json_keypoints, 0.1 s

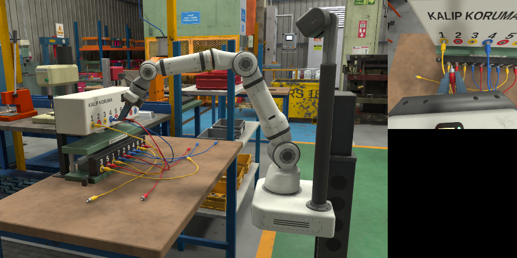R 700 169 1126, 54 5 -84, 8 -100 -1, 14. Base. Camera 54 1419 1381, 26 -94 -22, -96 -26 -1
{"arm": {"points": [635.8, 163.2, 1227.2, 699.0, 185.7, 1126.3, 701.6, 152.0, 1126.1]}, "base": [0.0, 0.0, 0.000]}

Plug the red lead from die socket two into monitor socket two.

{"arm": {"points": [678.0, 160.2, 1221.0, 743.1, 168.2, 1120.1, 742.3, 148.2, 1120.0]}, "base": [0.1, 0.0, 0.000]}
